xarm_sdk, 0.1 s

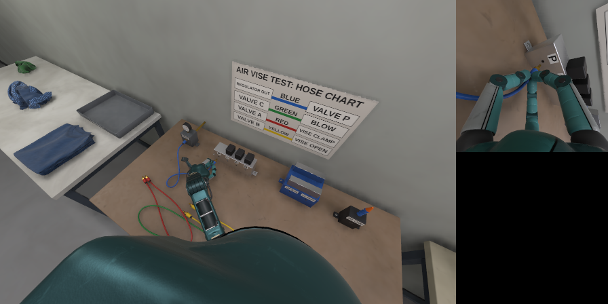R 432 332 55, 86 5 -51, 30 -85 43, 5, tips 0 -12 153, 7 4 151, -11 6 153. Base. Camera 94 38 747, 52 30 -80, 51 -86 0
arm.set_servo_cartesian([431.6, 332.4, 55.0, 140.3, -48.3, 51.2])
arm.set_gripper_position(30)
arm.move_thumb(0.0, -12.2, 152.9)
arm.move_index(7.0, 4.0, 150.7)
arm.move_middle(-10.8, 6.2, 152.6)
base.move(0.0, 0.0, 0.0)

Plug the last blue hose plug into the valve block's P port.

arm.set_servo_cartesian([436.8, 333.2, 55.7, 141.7, -47.0, 50.2])
arm.set_gripper_position(0)
arm.move_thumb(0.0, -8.9, 150.5)
arm.move_index(6.9, 4.0, 150.8)
arm.move_middle(-5.1, 3.4, 149.4)
base.move(-0.2, 0.0, 0.0)
